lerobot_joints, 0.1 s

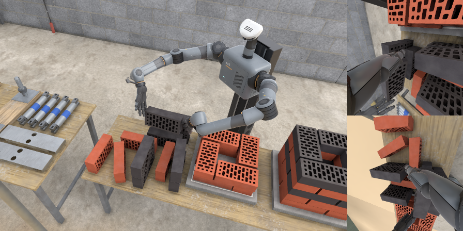R joints 64 48 -57 46 -55 75 -97, 705 -133 399, 0 99 -12, 18 -12 -98, 28, tips 58 103 74, 33 143 96, 6 153 101, -24 158 75. L joints 93 64 -112 92 -37 35 19, 606 82 312, 70 -36 -61, 71 44 55, 28, tips 58 -103 74, 33 -142 97, 6 -153 101, -22 -142 99. Torso joints 638. Base. Camera 1188 849 1455, -40 -57 -72, -84 54 5
{"right_j1.pos": 64.0, "right_j2.pos": 48.4, "right_j3.pos": -56.6, "right_j4.pos": 45.9, "right_j5.pos": -55.5, "right_j6.pos": 75.0, "right_j7.pos": -96.6, "right_grip.pos": 30, "right_thumb_x.pos": 58.1, "right_thumb_y.pos": 103.0, "right_thumb_z.pos": 73.6, "right_index_x.pos": 33.4, "right_index_y.pos": 143.1, "right_index_z.pos": 96.4, "right_middle_x.pos": 5.6, "right_middle_y.pos": 152.6, "right_middle_z.pos": 101.0, "right_ring_x.pos": -23.6, "right_ring_y.pos": 157.7, "right_ring_z.pos": 74.6, "left_j1.pos": 93.2, "left_j2.pos": 63.7, "left_j3.pos": -112.1, "left_j4.pos": 92.2, "left_j5.pos": -37.4, "left_j6.pos": 35.2, "left_j7.pos": 19.3, "left_grip.pos": 29, "left_thumb_x.pos": 58.0, "left_thumb_y.pos": -103.0, "left_thumb_z.pos": 73.9, "left_index_x.pos": 33.3, "left_index_y.pos": -142.5, "left_index_z.pos": 96.6, "left_middle_x.pos": 5.6, "left_middle_y.pos": -153.1, "left_middle_z.pos": 101.4, "left_ring_x.pos": -21.7, "left_ring_y.pos": -142.5, "left_ring_z.pos": 98.9, "t1.pos": 637.7, "forward.pos": 0.0, "left.pos": 0.0, "turn_left.pos": 0.0}

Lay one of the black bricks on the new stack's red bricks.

{"right_j1.pos": 65.5, "right_j2.pos": 50.3, "right_j3.pos": -54.6, "right_j4.pos": 51.0, "right_j5.pos": -52.5, "right_j6.pos": 75.7, "right_j7.pos": -85.7, "right_grip.pos": 30, "right_thumb_x.pos": 58.2, "right_thumb_y.pos": 102.9, "right_thumb_z.pos": 73.6, "right_index_x.pos": 33.3, "right_index_y.pos": 143.1, "right_index_z.pos": 96.5, "right_middle_x.pos": 5.6, "right_middle_y.pos": 152.3, "right_middle_z.pos": 101.5, "right_ring_x.pos": -19.6, "right_ring_y.pos": 119.7, "right_ring_z.pos": 116.6, "left_j1.pos": 100.2, "left_j2.pos": 65.3, "left_j3.pos": -113.5, "left_j4.pos": 93.9, "left_j5.pos": -35.5, "left_j6.pos": 34.0, "left_j7.pos": 26.7, "left_grip.pos": 29, "left_thumb_x.pos": 58.0, "left_thumb_y.pos": -102.9, "left_thumb_z.pos": 74.0, "left_index_x.pos": 32.9, "left_index_y.pos": -142.2, "left_index_z.pos": 97.0, "left_middle_x.pos": 5.6, "left_middle_y.pos": -152.5, "left_middle_z.pos": 101.3, "left_ring_x.pos": -18.7, "left_ring_y.pos": -117.5, "left_ring_z.pos": 117.9, "t1.pos": 638.1, "forward.pos": 0.0, "left.pos": 0.0, "turn_left.pos": 0.0}
